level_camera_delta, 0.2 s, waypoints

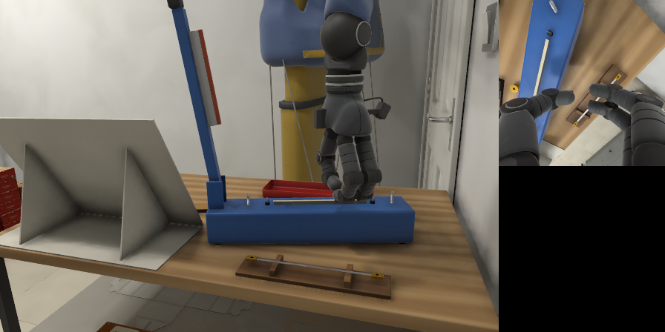R 151 234 631, 0 100 0, 23 0 -97, 21, tips 0 -23 158, 15 20 160, -15 20 160. Base. Camera 356, -1 27 96, 100 4 0

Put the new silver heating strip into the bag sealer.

R497518455499540501499t500501500i500500500m500500500
